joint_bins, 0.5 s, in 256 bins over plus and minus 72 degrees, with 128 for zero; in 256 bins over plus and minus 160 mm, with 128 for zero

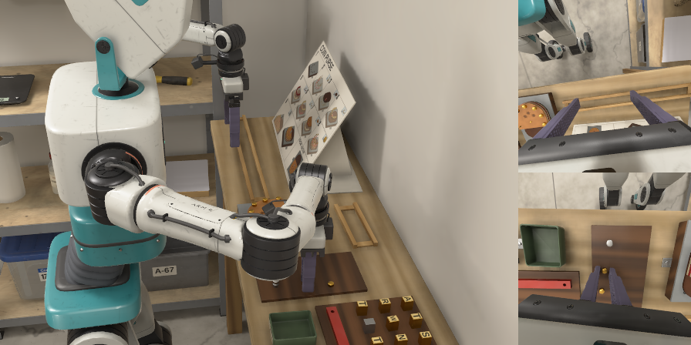R joints 93 46 -103 111 -92 79 -104, 421 -192 21, 0 0 -100, 18 98 0, 22. L joints 109 75 -99 127 100 -95 49, 344 314 127, 0 0 -100, 5 100 0, 120. Torso joints 384. Base. Camera 102 -1215 957, 17 83 -53, 98 -20 0

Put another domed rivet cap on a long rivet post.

128 128 128 128 128 128 127 0 128 128 128 128 128 128 128 240 128 128 128 128
